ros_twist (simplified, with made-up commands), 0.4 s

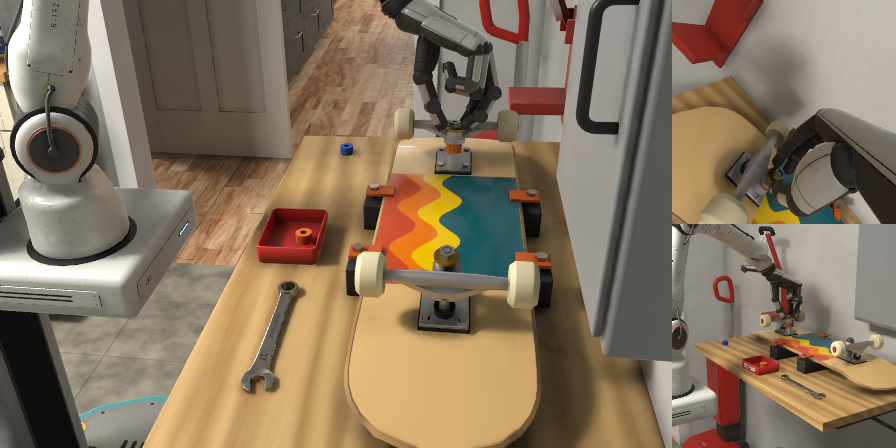R 642 191 141, 4 -19 -98, 99 10 2, 20, tips 21 46 176, 34 87 178, 9 87 178, -14 58 88, -31 56 82. Base. Camera 647 -903 573, -16 85 -50, 99 16 -4

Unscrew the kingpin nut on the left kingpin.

twist: {linear: {x: 0.001, y: 0.001, z: 0.000}, angular: {x: -0.02, y: -0.30, z: -1.28}}
gripper: {position: 0.019}
thumb: {thumb_x: 0.000, thumb_y: 0.000, thumb_z: 0.003}
index: {index_x: 0.000, index_y: 0.000, index_z: 0.000}
middle: {middle_x: 0.000, middle_y: 0.000, middle_z: 0.000}
ring: {ring_x: 0.001, ring_y: 0.000, ring_z: 0.013}
little: {little_x: 0.001, little_y: -0.001, little_z: 0.003}
cmd_vel: {linear: {x: 0.000, y: 0.000}, angular: {z: 0.000}}
